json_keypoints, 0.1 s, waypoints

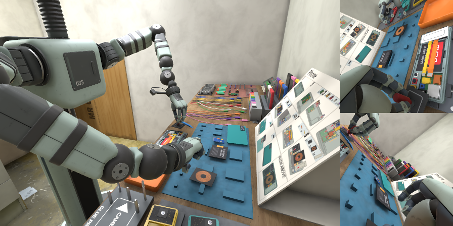R 545 -95 58, 22 45 -87, 37 79 50, 28, tips 13 11 91, 13 68 92, 6 37 62, -8 34 55. L 432 156 64, -1 -3 -100, -76 65 -1, 5, tips 12 -29 104, 20 -47 105, 5 -46 105, -9 -36 47. Base. Camera 614 -508 381, -29 88 -38, 95 29 -6
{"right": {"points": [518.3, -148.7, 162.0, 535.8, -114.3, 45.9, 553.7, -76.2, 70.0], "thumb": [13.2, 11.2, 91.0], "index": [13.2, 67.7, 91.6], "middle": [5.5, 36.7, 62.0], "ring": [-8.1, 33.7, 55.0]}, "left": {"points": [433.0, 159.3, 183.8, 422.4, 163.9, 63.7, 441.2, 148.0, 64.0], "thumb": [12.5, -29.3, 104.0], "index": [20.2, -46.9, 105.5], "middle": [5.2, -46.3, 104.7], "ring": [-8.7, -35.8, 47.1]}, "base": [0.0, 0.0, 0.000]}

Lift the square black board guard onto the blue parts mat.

{"right": {"points": [520.4, -147.6, 163.0, 536.4, -114.5, 46.2, 554.6, -75.8, 69.9], "thumb": [13.3, 11.1, 91.0], "index": [13.2, 67.8, 91.6], "middle": [5.6, 36.8, 62.2], "ring": [-8.1, 33.7, 55.1]}, "left": {"points": [454.2, 227.1, 184.6, 445.5, 229.0, 64.6, 461.2, 216.7, 64.9], "thumb": [14.4, -39.7, 100.8], "index": [18.7, -40.4, 103.3], "middle": [5.1, -43.5, 103.8], "ring": [-8.7, -35.4, 47.9]}, "base": [-0.2, -0.3, 0.000]}
